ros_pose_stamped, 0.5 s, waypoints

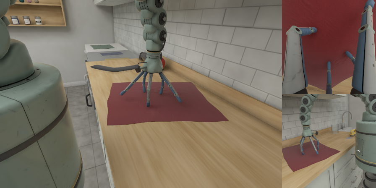R 509 -172 912, 1 0 -100, 98 19 1, 135, tips 0 -74 192, 135 -44 168, 43 59 192, -44 60 192, -138 -45 166. Camera -98 -367 1261, 82 33 -47, 39 -92 3
pose: {position: {x: 0.5090, y: -0.1722, z: 0.9118}, orientation: {x: 0.637, y: 0.771, z: 0.002, w: 0.002}}
gripper: {position: 0.1352}
thumb: {thumb_x: 0.0000, thumb_y: -0.0742, thumb_z: 0.1920}
index: {index_x: 0.1354, index_y: -0.0440, index_z: 0.1684}
middle: {middle_x: 0.0426, middle_y: 0.0586, middle_z: 0.1920}
ring: {ring_x: -0.0439, ring_y: 0.0604, ring_z: 0.1919}
little: {little_x: -0.1381, little_y: -0.0449, little_z: 0.1657}

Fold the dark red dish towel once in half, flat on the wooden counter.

pose: {position: {x: 0.5515, y: -0.1064, z: 0.9085}, orientation: {x: 0.627, y: 0.779, z: 0.000, w: 0.000}}
gripper: {position: 0.1359}
thumb: {thumb_x: 0.0000, thumb_y: -0.0725, thumb_z: 0.1923}
index: {index_x: 0.1393, index_y: -0.0450, index_z: 0.1645}
middle: {middle_x: 0.0456, middle_y: 0.0626, middle_z: 0.1910}
ring: {ring_x: -0.0439, ring_y: 0.0594, ring_z: 0.1909}
little: {little_x: -0.1387, little_y: -0.0445, little_z: 0.1656}
